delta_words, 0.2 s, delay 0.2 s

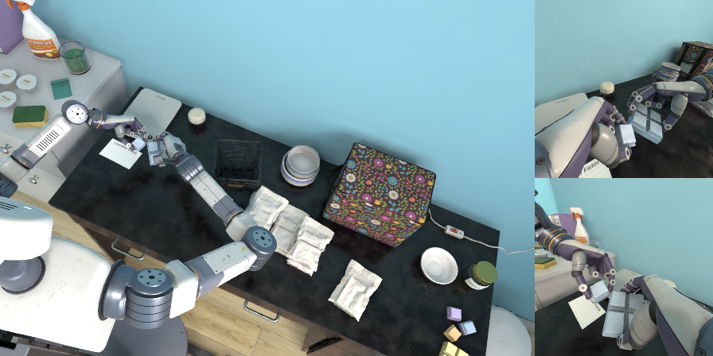R -275 1165 718, -63 76 16, -2 -22 97, 70, tips -2 5 122, 25 88 126, 9 93 125, -10 43 56, -22 42 51. L -337 1151 744, 50 75 -44, -64 -2 -76, 21, tips 5 -20 123, 15 -67 125, 6 -45 63, -10 -43 56, -22 -42 51. Base. Camera 1290, 8 88 48, 100 -9 0

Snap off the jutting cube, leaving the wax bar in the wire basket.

R right 5 up 3 near 2 tipright 1 close 13t517532499i498484499m499480497r500499500l500500500 L up 1 tipaway 0 close 15t511467491i505530488m500500501r500500500l500500500 B500500500
